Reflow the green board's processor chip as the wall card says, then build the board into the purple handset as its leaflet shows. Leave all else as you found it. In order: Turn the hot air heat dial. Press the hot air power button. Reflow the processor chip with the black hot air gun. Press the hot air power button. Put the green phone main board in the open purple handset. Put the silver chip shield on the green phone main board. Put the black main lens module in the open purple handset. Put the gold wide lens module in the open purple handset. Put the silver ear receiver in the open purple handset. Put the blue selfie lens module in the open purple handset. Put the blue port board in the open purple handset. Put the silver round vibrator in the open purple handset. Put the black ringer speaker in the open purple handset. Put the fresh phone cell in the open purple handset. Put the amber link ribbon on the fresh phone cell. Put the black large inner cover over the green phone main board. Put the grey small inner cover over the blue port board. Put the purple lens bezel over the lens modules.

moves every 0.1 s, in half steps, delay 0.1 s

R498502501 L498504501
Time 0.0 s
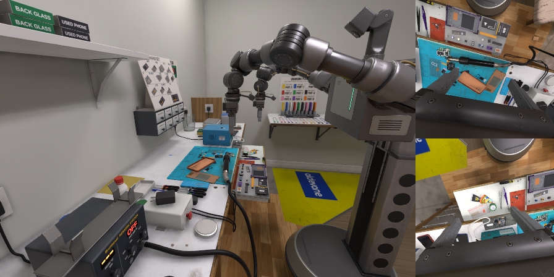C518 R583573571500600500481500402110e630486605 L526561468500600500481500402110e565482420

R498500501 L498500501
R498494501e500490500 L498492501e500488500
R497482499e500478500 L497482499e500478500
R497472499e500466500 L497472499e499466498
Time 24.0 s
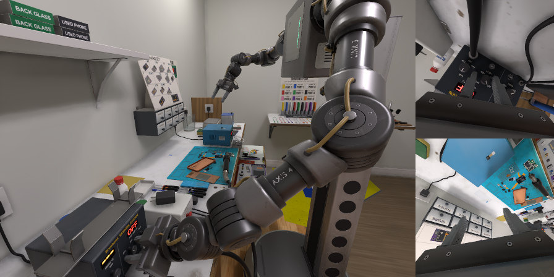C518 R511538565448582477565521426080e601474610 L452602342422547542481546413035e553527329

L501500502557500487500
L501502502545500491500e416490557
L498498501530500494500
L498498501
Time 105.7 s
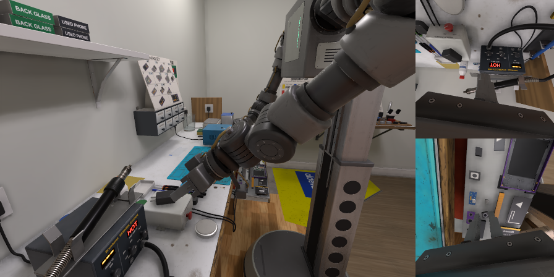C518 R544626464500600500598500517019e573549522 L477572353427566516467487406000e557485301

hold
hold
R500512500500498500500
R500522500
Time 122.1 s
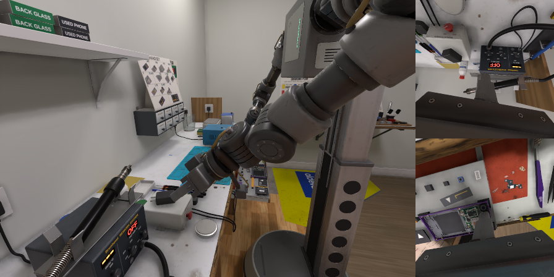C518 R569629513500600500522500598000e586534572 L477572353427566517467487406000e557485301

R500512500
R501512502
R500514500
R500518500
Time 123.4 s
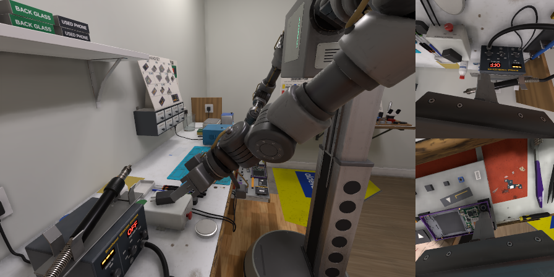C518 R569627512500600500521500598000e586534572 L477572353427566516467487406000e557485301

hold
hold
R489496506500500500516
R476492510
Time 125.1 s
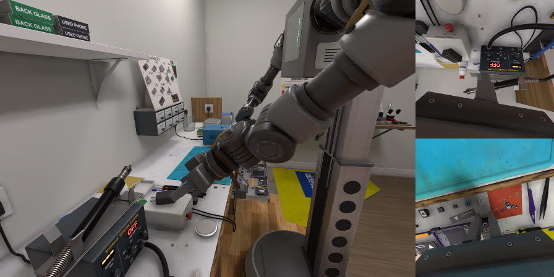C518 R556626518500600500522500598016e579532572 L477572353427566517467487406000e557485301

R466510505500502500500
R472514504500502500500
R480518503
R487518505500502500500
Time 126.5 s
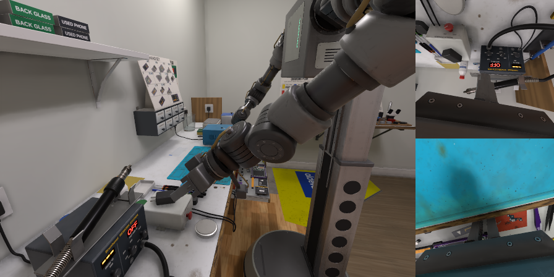C518 R549630519500600500524500597008e576533570 L477572353427566517467487406000e557485301

hold
hold
hold
hold
R500492500
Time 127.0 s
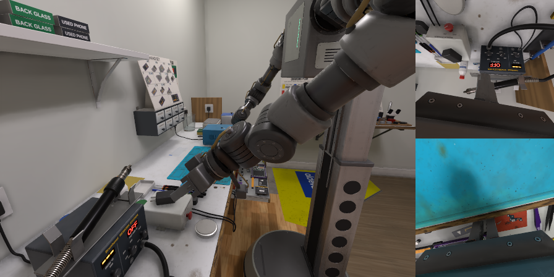C518 R549630519500600500524500597008e576533570 L477572353427566517467487406000e557485301

R506480500
R533476493
R566480483500498500500
R597488475500496500500
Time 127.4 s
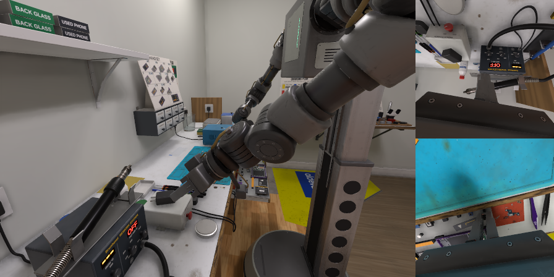C518 R555625517500600500523500597008e579532572 L477572353427566517467487406000e557485301

R607496471
R589508475500498500500
R557518487
R525516493
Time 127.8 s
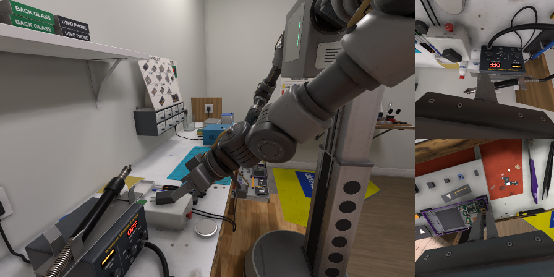C518 R572626512500600500522500598008e588534573 L478572353427566517467487406000e557485301

hold
hold
hold
hold
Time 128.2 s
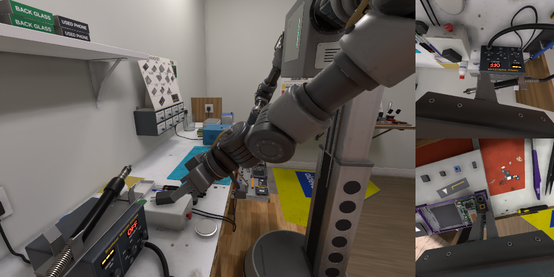C518 R573627512500600500522500598008e589534573 L477572353427566516467487406000e557485301

hold
hold
R500510500
R502516499
R502516499
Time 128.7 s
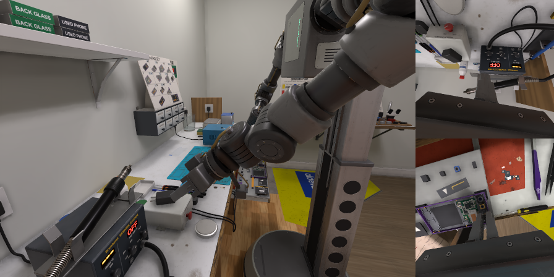C518 R573628512500600500522500598008e589535573 L477572353427566517467487406000e557485301

R502512499
R500508500
hold
hold
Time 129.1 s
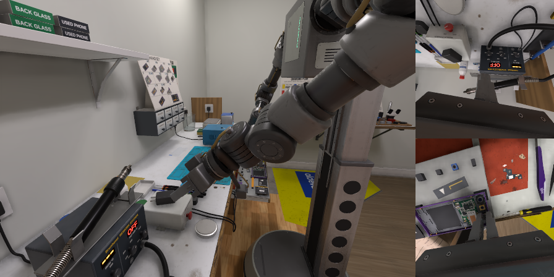C518 R574629512500600500522500598008e589535572 L477572353427566517467487406000e557485301

hold
hold
R500502500500500500505
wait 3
R500500500
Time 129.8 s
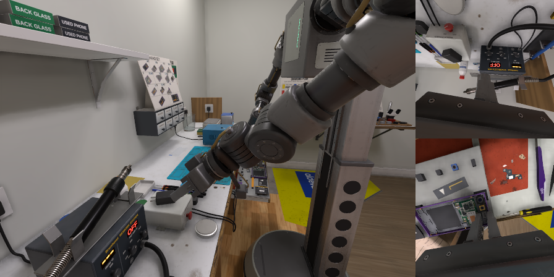C518 R574629512500600500522500598013e589535572 L477572353427566517467487406000e557485301

R500498500
R500494500
R500488500
R500486500
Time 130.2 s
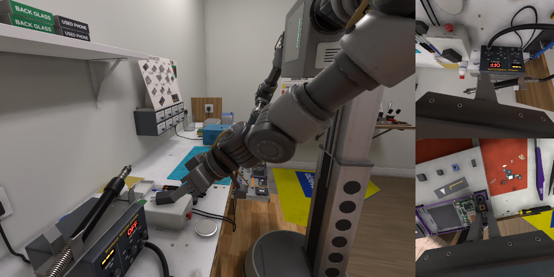C518 R574628512500600500522500598013e589534573 L477572353427566517467487406000e557485301

R500492500
R500498500
hold
hold
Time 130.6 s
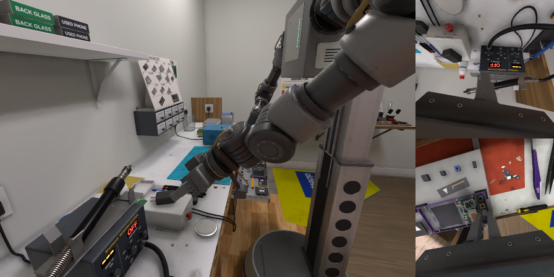C518 R573626512500600500522500598013e589534573 L477572353427566517467487406000e557485301

hold
R482498498500502500503
R460494495500504500500
R426494490500508500500
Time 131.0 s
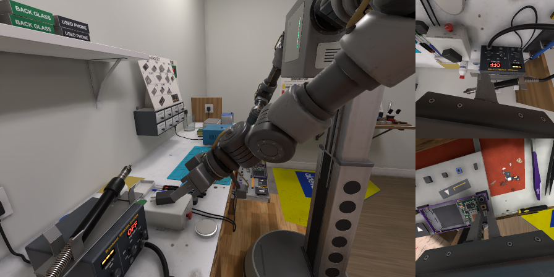C518 R570625511500600500523500597016e587535572 L477572353427566516467487406000e557485301

R409500487500510500500
R415504487500510500500
R442506491
R472504497
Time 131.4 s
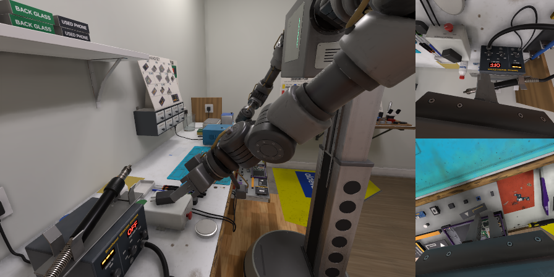C518 R554625509500600500529500596016e578536566 L477573353427566516467487406000e557485301

R489502500500502500500
hold
hold
hold
hold
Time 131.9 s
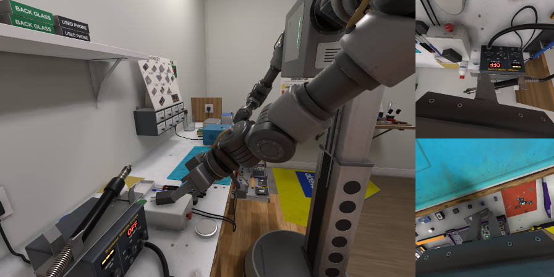C518 R553625509500600500530500596016e577536565 L477572353427566516467487406000e557485301

hold
R491504503500496500500
R479506507500492500500
R474510509500492500500
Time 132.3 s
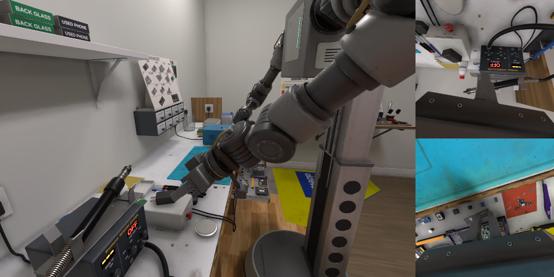C518 R551626510500600500527500596016e576536565 L477572353427566516467487406000e557485301

R477514508500494500500
R484516503
R491516503500498500500
R494514502
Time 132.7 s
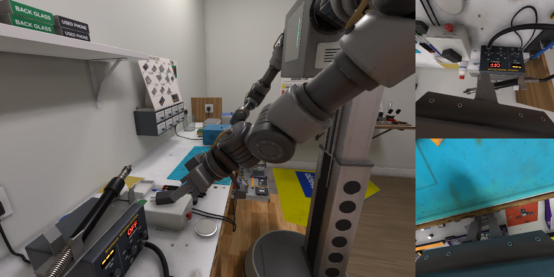C518 R547628511500600500524500597016e574535564 L477572353427566517467487406000e557485301

R497512503
R498508501
hold
hold
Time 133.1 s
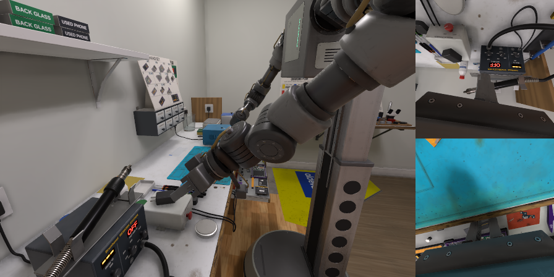C518 R547630511500600500524500597016e574536564 L477572353427566517467487406000e557485301

hold
R502502499500500500492
hold
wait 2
R500502500500500500497
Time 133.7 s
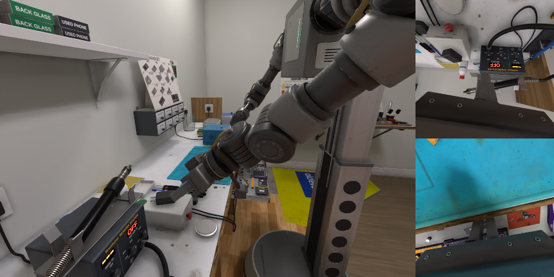C518 R547630511500600500524500597008e574536564 L477572353427566517467487406000e557485301

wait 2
R499490503
R507478502501498502500
R543474502
R587482500500498500500
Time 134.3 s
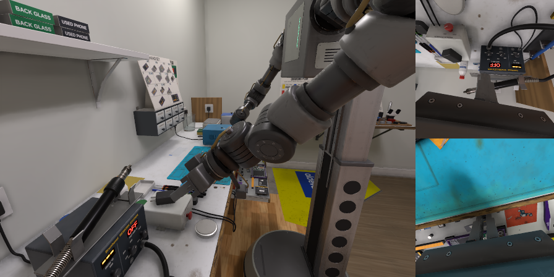C518 R550626511499600500523500597008e575535566 L477572353427566517467487406000e557485301

R621490502
R628498502500496500500
R604510502
R568518500
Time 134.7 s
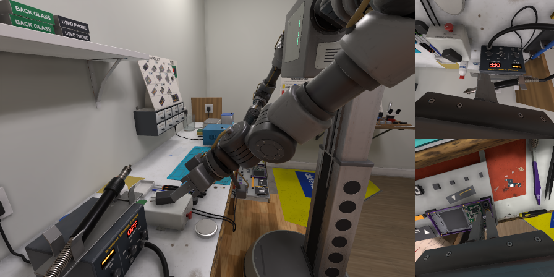C518 R573625511499600500521500598008e589535572 L478572353427566517467487406000e557485301

R532514501
hold
hold
hold
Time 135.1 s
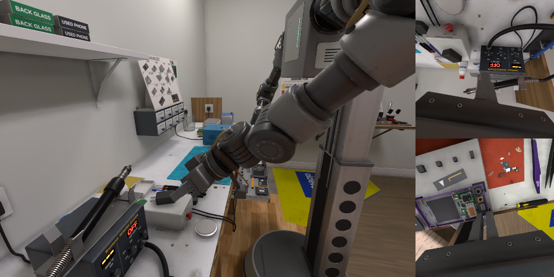C518 R577626511500600500521500598008e592534573 L477572353427566517467487406000e557485301

hold
hold
R500504500
hold
hold
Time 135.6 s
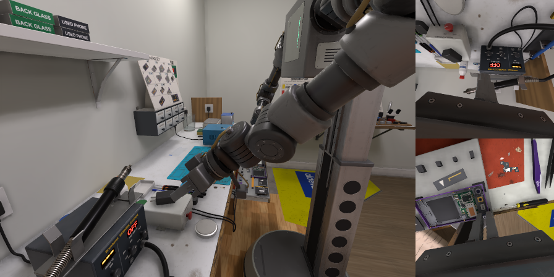C518 R577627511500600500521500598008e592534573 L477572353427566516467487406000e557485301

hold
R500510500
R499516498
R499516498
R501512497
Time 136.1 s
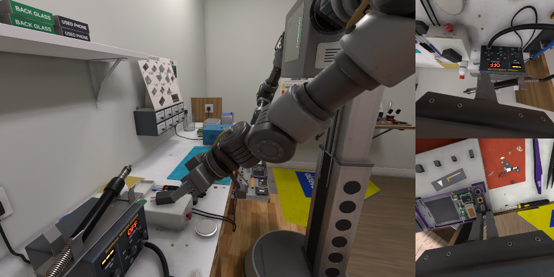C518 R577628511500600500521500598008e592535573 L477572353427566517467487406000e557485301

R502508499
hold
hold
R501502502500500500505
hold
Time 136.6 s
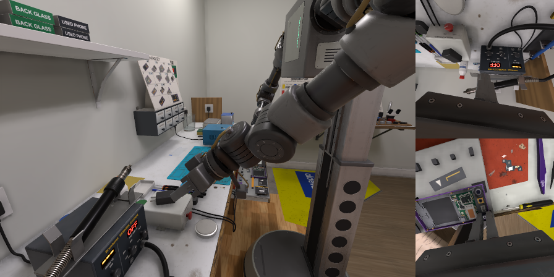C518 R577629511500600500521500598008e592535573 L477572353427566517467487406000e557485301

hold
hold
hold
R500500500
R500496500
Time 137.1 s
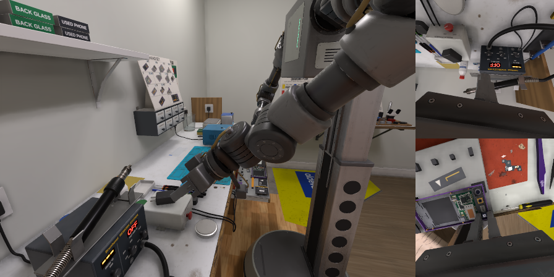C518 R578629511500600500521500598013e592535573 L477572353427566517467487406000e557485301

R498490501
R498488501
R500490500
R500494500
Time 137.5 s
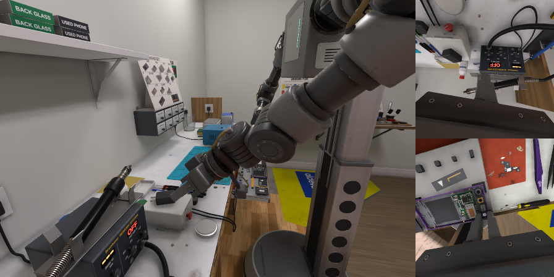C518 R577627511500600500521500598013e592534573 L477572353427566517467487406000e557485301

hold
R500502500
hold
hold
R498506501499500498487
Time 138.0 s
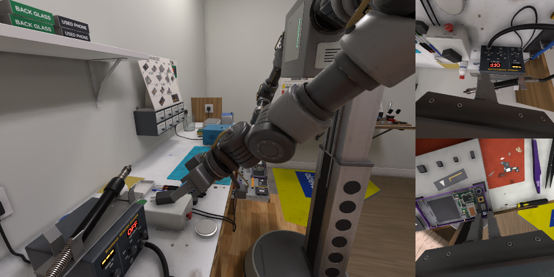C518 R577626511500600500521500598013e592535573 L477572353427566517467487406000e557485301

R496510499
R495512498
R497510497
R497512499
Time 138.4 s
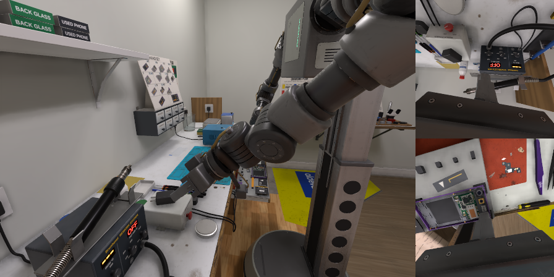C518 R576628511501600500521500598000e591535572 L477572353427566517467487406000e557485301

R498512501
R500512500
R500510500
R500512500
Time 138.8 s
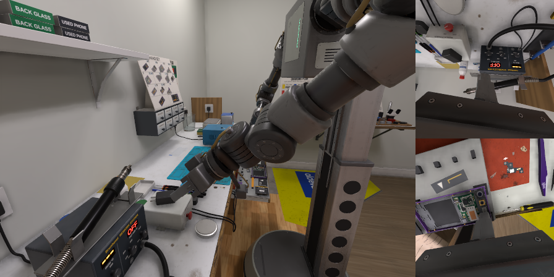C518 R576630511500600500521500598000e591536572 L477572353427566517467487406000e557485301

R500516500
R501518502
R501520502
R501520502
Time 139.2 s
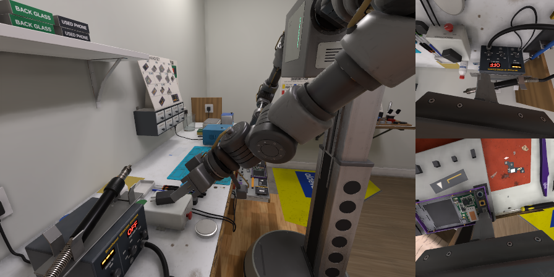C518 R576630511500600500521500598000e591535572 L477572352427566517467487406000e556485301

R501518502
R501508502
R501498502
R501490502
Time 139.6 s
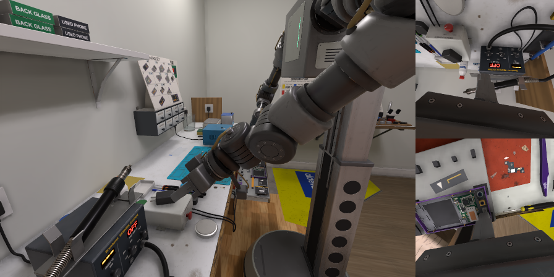C518 R576630511501600500521500598000e591536572 L477573353427566517467487406000e557485301

R500482500
R500486500
hold
hold
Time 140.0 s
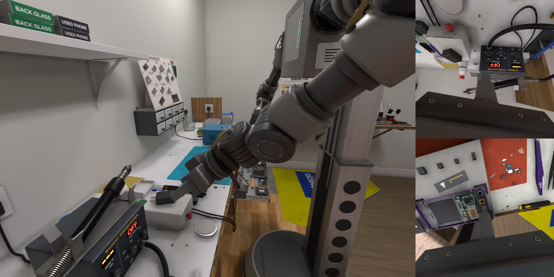C518 R576627511500600500521500598000e591535572 L477572353427566517467487406000e557485301

hold
R487498481500500500516
R474492460
R450486430
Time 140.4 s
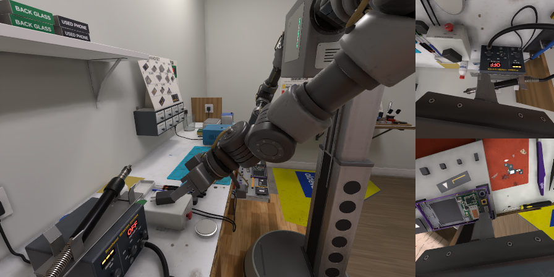C518 R574626507500600500521500598005e589537569 L477572353427566516467487406000e557485301

R432486409
R421490396500500500500
R418498393
R421506394500498500500
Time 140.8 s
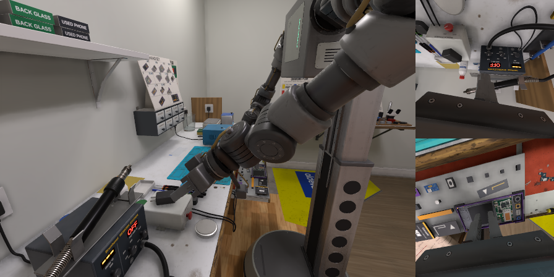C518 R559624488500600500521500598016e577544549 L477572353427566516467487406000e557485301

R427510398
R441508421
R460506446
R481504475
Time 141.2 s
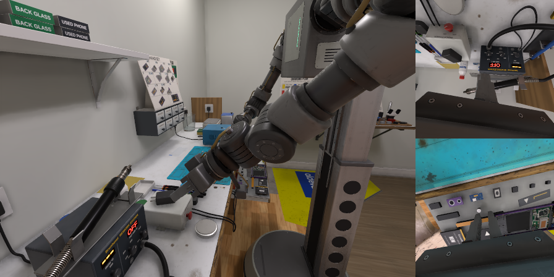C518 R547625471501600500520500598016e566545531 L477573352427566517467487406000e557485301

hold
hold
hold
hold
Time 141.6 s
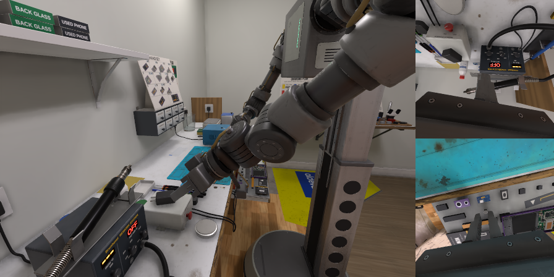C518 R546625470500600500520500598016e565545530 L477572353427566516467487406000e557485301

hold
hold
hold
hold
hold
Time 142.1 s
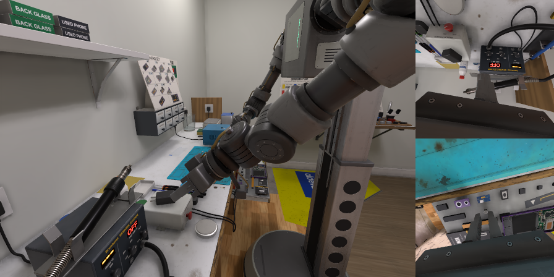C518 R546625470500600500520500598016e565545530 L477572353427566517467487406000e557485301

R488502502
R476502504500502500500
R468504507
R471508508500502500500
